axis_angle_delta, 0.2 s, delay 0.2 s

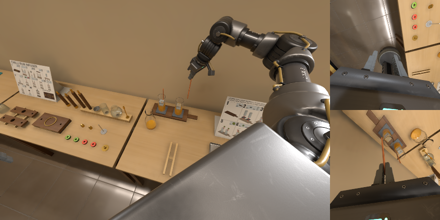R 574 -479 380, 33 8 -94, -23 97 0, 5. L 505 394 383, 0 0 -100, 26 -96 0, 42. Base. Head -30 51. Camera 116 -38 835, 54 -31 -78, -50 -87 0

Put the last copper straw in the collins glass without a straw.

right position: 4.3 1.6 -1.0; rotation: -0.10 -0.01 0.99 1.7; gripper: 0.0
left position: 0.0 0.0 0.0
